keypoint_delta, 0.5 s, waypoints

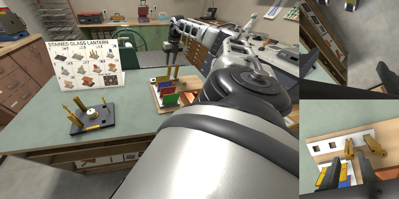R 137 310 627, 0 100 0, 98 0 19, 33. L -247 161 -80, 0 100 0, -60 0 -80, 110. Base. Head -53 47. Camera 461, 0 73 69, 100 0 0

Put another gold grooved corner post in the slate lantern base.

R499538500501499500501499500 L500500500 B500500500 E501500
